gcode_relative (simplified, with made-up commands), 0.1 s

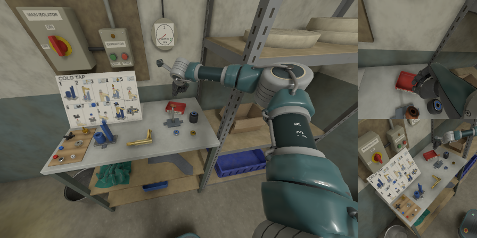R 720 -192 174, 22 26 -94, 75 -66 0, 0, tips 15 41 125, 24 55 126, 6 53 126, -10 40 66, -21 39 59. Camera 134 -29 524, 71 -23 -67, -31 -95 0

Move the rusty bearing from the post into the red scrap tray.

G91 G1 X-1.0 Y0.3 Z0.4 A0.5 B1.4 C0.5 S9.7
M100 (thumb) -0.1 -8.0 0.1
M100 (index) 0.2 7.1 0.3
M100 (middle) 0.1 6.1 0.2
